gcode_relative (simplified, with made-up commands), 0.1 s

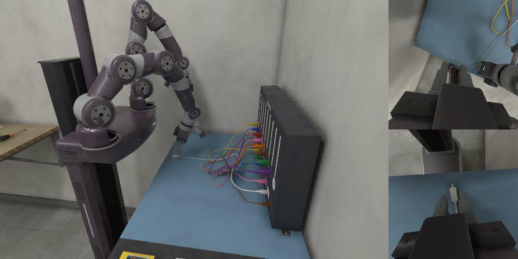R 234 136 46, -37 -4 -93, -12 99 1, 26. L 254 293 229, 6 2 -100, 30 -95 0, 26. Base. Camera 497 -775 562, -17 90 -40, 98 17 -3

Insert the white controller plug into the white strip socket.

T1 G91 G1 X0.0 Y-0.3 Z-3.3
